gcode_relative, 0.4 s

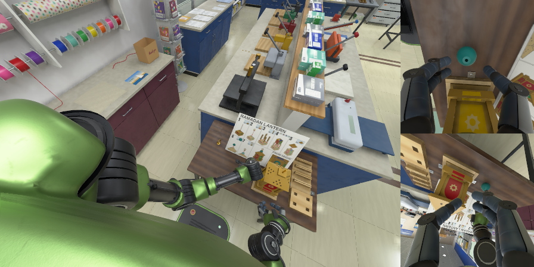R 300 -231 204, 63 6 -77, -42 86 -28, 17, tips 0 -18 146, 12 16 147, -12 17 147. L 462 -109 78, 0 0 -100, 100 -2 0, 58, tips 0 38 146, 12 -37 147, -12 -37 147. Base. Camera 95 28 934, 50 24 -83, 43 -90 0

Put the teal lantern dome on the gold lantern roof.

T1 G91 G1 X0.0 Y0.0 Z0.0 A0.0 B0.0 C0.0 S17.5
T2 G91 G1 X-2.0 Y1.1 Z-39.3 A0.0 B0.0 C0.0 S66.2
T2 M100 (thumb) 0.0 4.1 0.0
T2 M100 (index) 0.0 -3.1 0.0
T2 M100 (middle) 0.0 -3.1 0.0
